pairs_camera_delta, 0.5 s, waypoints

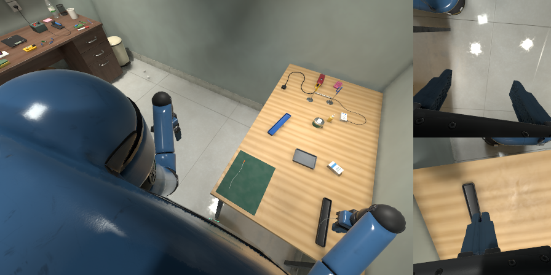R 508 353 680, 0 55 83, -87 -40 27, 3. L -181 -24 891, 0 55 83, -78 -52 35, 94. Base. Camera 958, 0 -55 -83

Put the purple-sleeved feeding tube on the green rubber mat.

R: position x=-129 y=-130 z=+63 rotation rx=+0.0 ry=-0.4 rz=+0.2 grip=-3 | L: position x=+0 y=+0 z=+0 | base forward=+0 left=+0 turn_left=+0.0
